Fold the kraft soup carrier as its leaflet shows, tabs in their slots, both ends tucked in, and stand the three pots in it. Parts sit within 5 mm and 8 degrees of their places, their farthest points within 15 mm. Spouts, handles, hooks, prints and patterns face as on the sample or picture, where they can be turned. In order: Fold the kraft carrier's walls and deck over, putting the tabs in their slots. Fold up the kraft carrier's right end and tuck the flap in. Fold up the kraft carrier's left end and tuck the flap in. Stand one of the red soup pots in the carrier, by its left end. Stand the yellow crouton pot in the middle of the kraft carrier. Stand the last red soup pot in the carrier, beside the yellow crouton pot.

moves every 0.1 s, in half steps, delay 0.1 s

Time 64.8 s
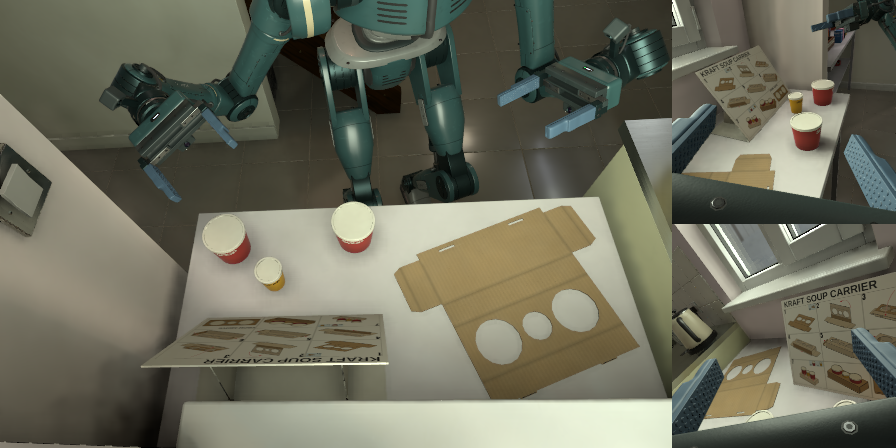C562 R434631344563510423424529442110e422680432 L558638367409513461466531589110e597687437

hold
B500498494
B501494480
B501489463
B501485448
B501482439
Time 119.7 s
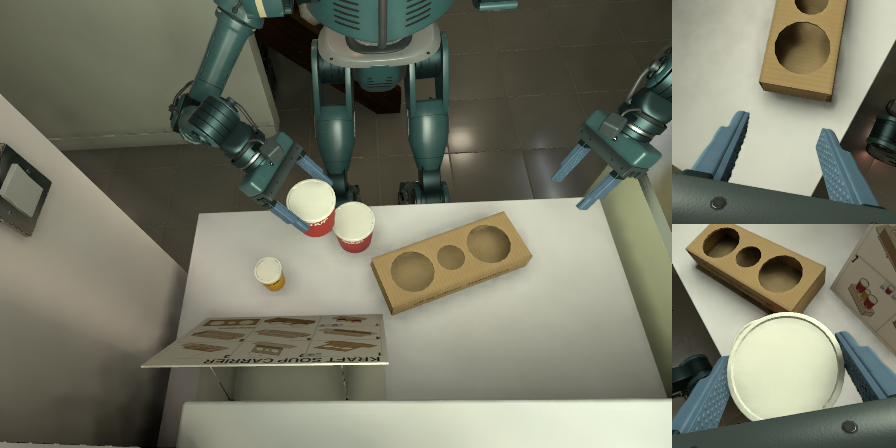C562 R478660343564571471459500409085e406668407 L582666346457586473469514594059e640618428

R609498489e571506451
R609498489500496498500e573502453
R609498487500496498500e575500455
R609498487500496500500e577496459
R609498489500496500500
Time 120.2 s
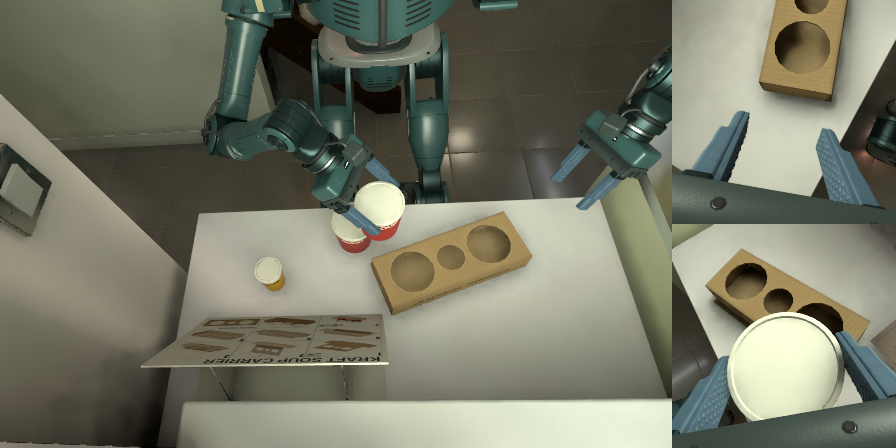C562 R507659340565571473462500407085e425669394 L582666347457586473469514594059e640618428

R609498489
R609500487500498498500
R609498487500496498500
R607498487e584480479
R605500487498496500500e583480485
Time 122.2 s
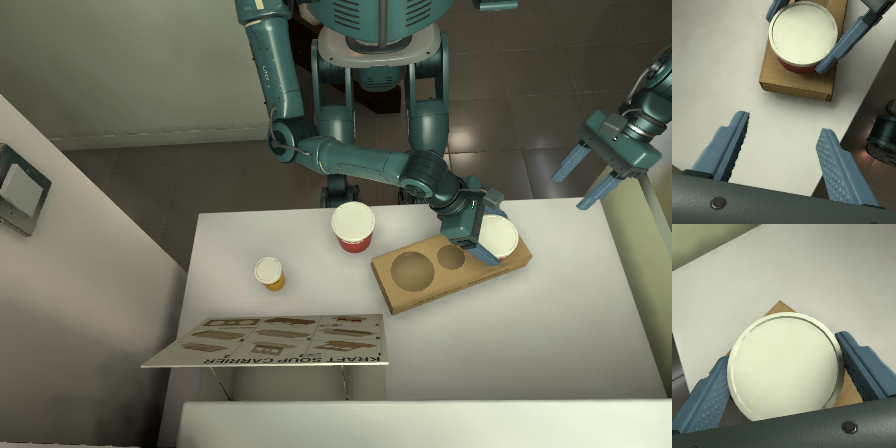C562 R556684336567571478469500405085e460668388 L582666347457586473469514594059e640618428

hold
hold
hold
hold
R488472503
R476446506500502500482
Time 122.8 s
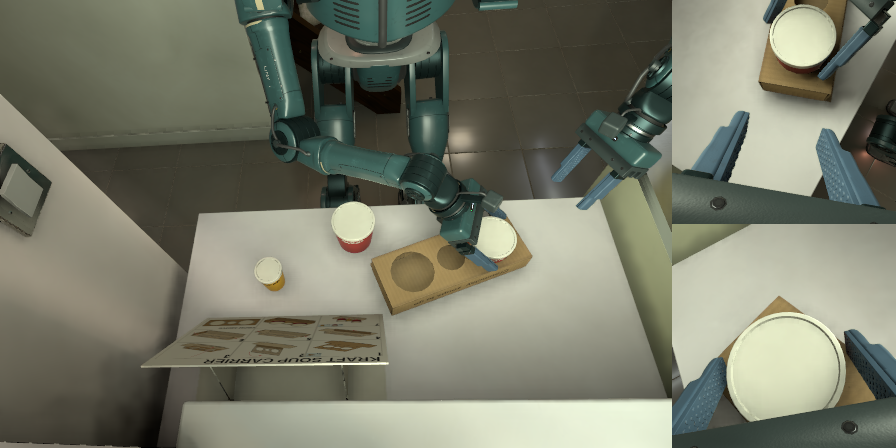C562 R556685336567571478469501405099e460669390 L582666347457586473469514594059e640618428

R457434507
R440442504500502502500
R416464498502506504500
R398486493502508504500e433510510
R390500493504508504500e429514517
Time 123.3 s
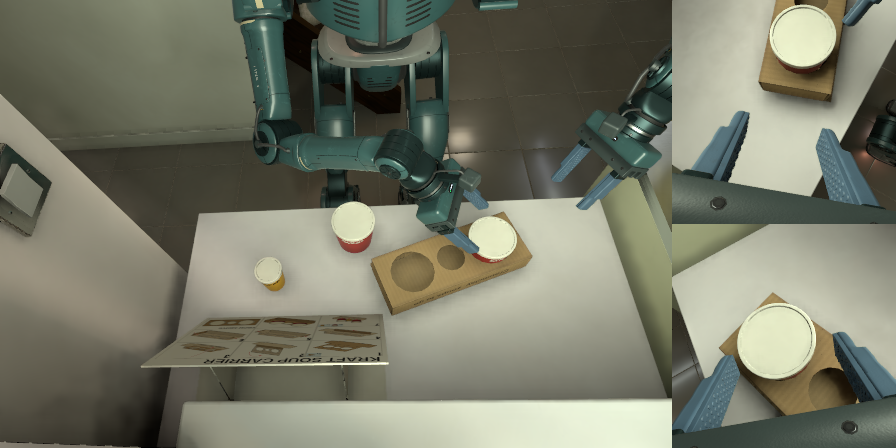C562 R543672336566572476466500406081e450667387 L582666347457586473469514594059e640618428

R390502491504508504500e427510519
R390502491502508504500e427504519
R390502491502510504500e428502523
R390502491502510504500e430498523
R390502491504508504500e432496526
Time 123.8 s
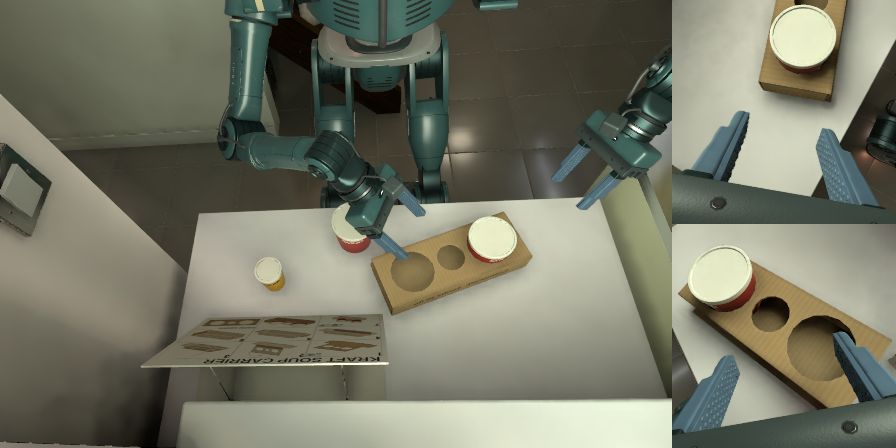C562 R513672334561574472458500409081e431670392 L582666347457586473469514594059e640618428

R390504491504508504500
R392504491502510504500
R392504493502510506500
R390504491504508504500
R390506491504508504500e448488535
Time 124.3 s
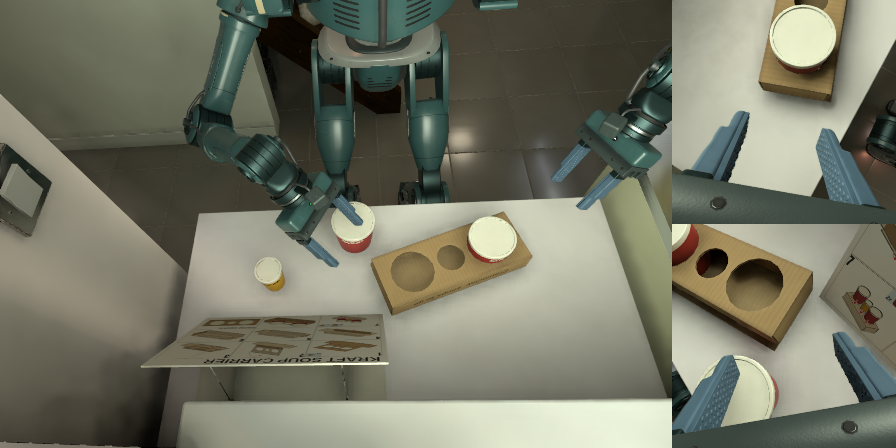C562 R484673331555577469450500413081e413668400 L582666347457586473469514594059e640618428

R390508491502508504500e452488535
R390508493502510504500e454484535
R392506491502510504500e456480531
R400506491502508504500e464480528
R414504492502506504500e470484522
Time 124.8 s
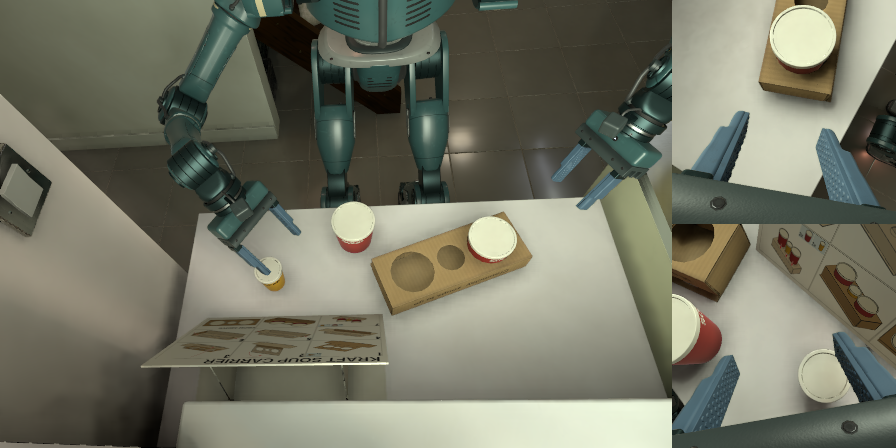C562 R455675329550580466444501417081e399664410 L582666347457586473469514594059e640618428

R448502497502504504500
hold
hold
hold
hold
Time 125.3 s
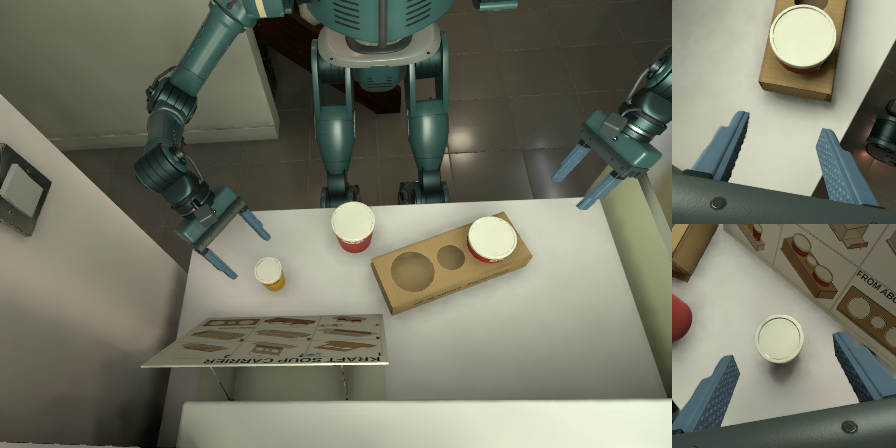C562 R443675328547581466441500419081e395661413 L582666347457586473469514594059e640618428

hold
R512518495
R523538491
R525548490
R523546487500500500468
R521544487
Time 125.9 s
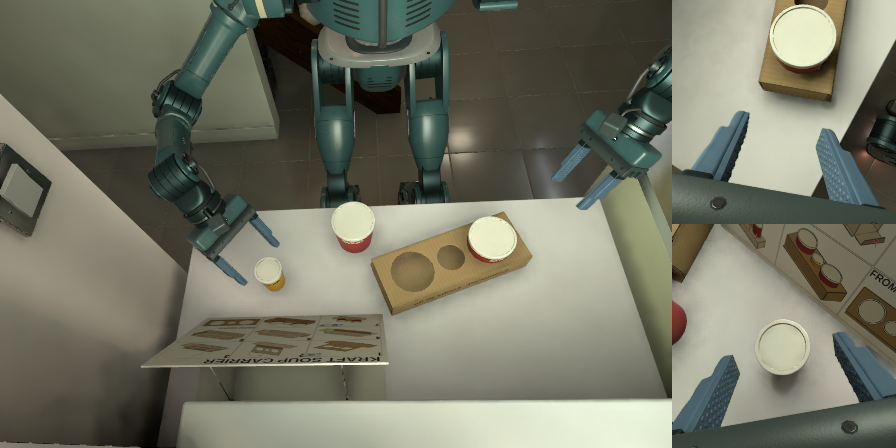C562 R447682326547581466441500419081e398664412 L582666347457586473469514594059e640618428

R517538489
R509522493
R504508498
hold
hold
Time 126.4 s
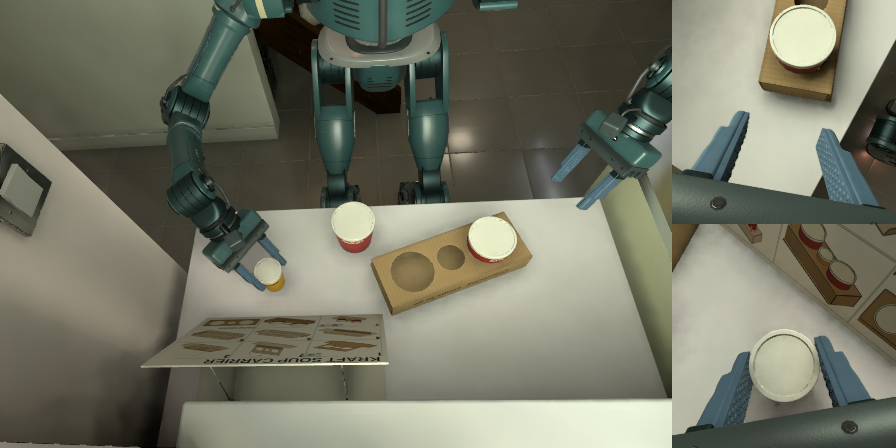C562 R450689324547581466441500419051e401666411 L582666347457586473469514594059e640618428

hold
R500472500
R502442500
R514422499
R532422500500496500500e512484465
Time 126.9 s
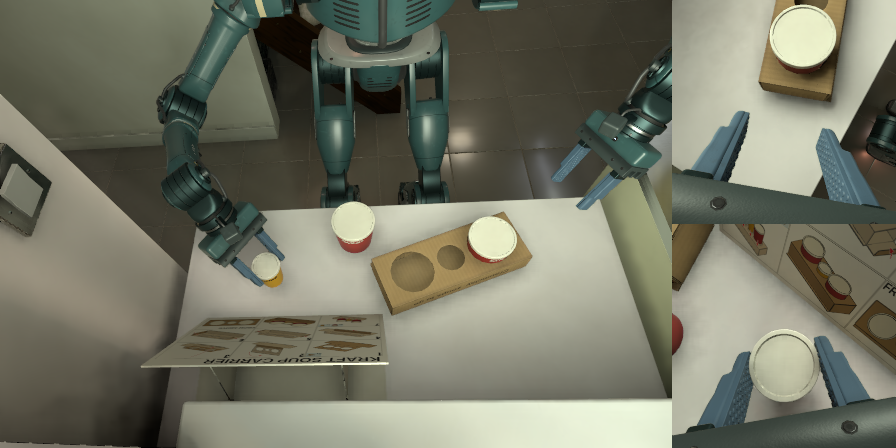C562 R451681324547581466441500419051e400664410 L582666347457586473469514594059e640618428

R562444502500490498500
R588474504500484498500
R602494507500482500500
R604498507500484500500
R604498507500484500500
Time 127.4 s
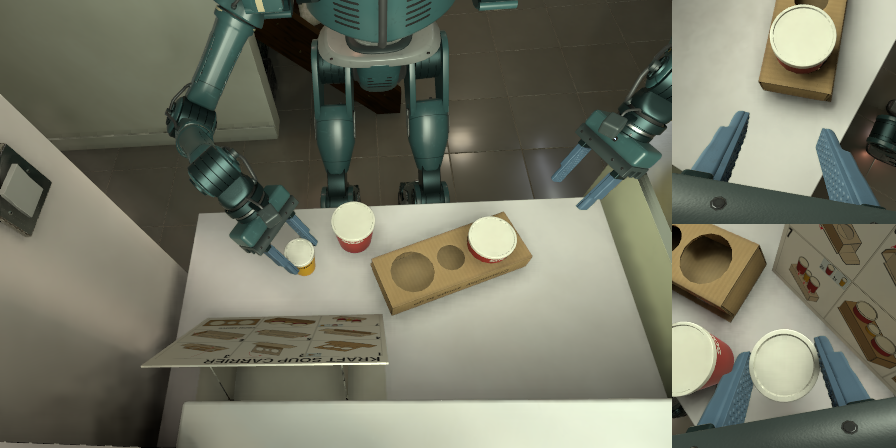C562 R471672325551581471451500413051e407663400 L582666347457586473469514594059e640618428

R604500505500482500500e561506462
R604500505500482500500e565504464
R604500505500484500500e564500466
R602500505500484498500e564496468
R602500507500484498500e566494468
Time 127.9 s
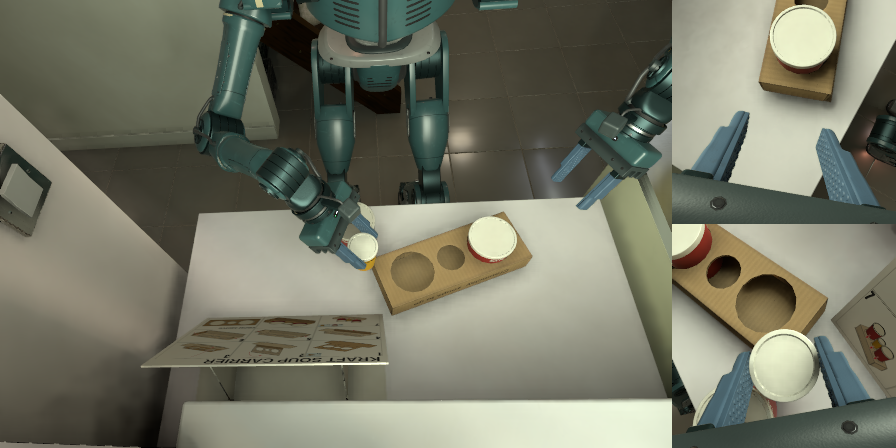C562 R499671327555581480465500406051e423663389 L582666347457586473469514594059e640618428

R602500507500484500500e568490470
R602498505498482500500e570488473
R602498505498482500500
R600502507500484500500
R582508505500484498500
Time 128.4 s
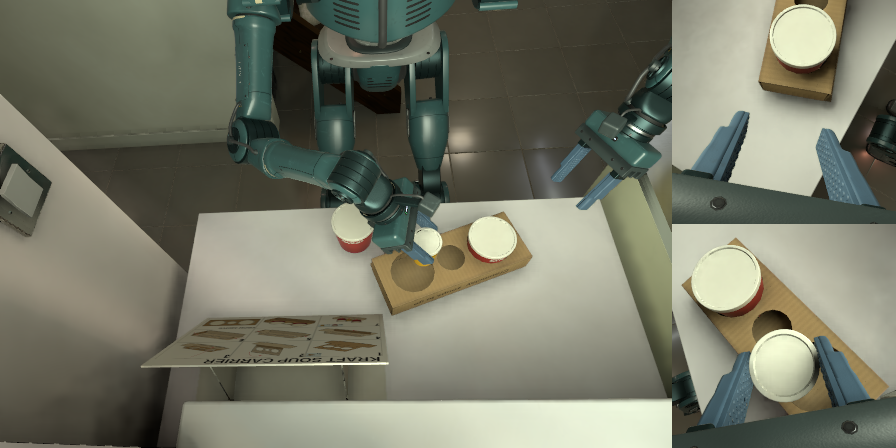C562 R526671329557581488480500402051e442660382 L582666347457586473469514594059e640618428

R560516504500484498500
R532514502500490500500
hold
hold
hold
